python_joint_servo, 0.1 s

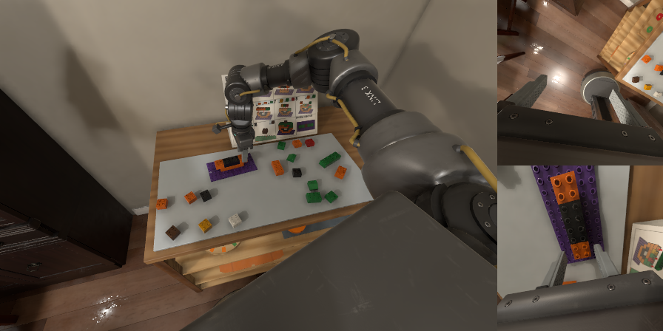R joints 97 30 -116 85 -68 7 -113, 578 -276 74, 0 0 -100, 98 -19 0, 48. L joints 146 40 -138 96 -81 39 132, 495 405 375, 0 0 -100, 0 -100 0, 110. Torso joints 689. Base. Head -30 50. Camera 118 -39 620, 56 -32 -77, -50 -87 0
right.servo_j([1.690, 0.522, -2.022, 1.492, -1.184, 0.129, -1.975])
right.gripper.move(0.048)
left.servo_j([2.548, 0.691, -2.406, 1.675, -1.408, 0.681, 2.300])
left.gripper.move(0.110)
torso.move(0.689)
base.move(0.000, 0.000, 0.000)
head.move(-0.524, 0.873)

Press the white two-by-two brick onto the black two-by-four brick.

right.servo_j([1.762, 0.542, -1.984, 1.662, -1.242, 0.131, -1.872])
left.servo_j([2.549, 0.691, -2.406, 1.674, -1.409, 0.682, 2.298])
torso.move(0.688)
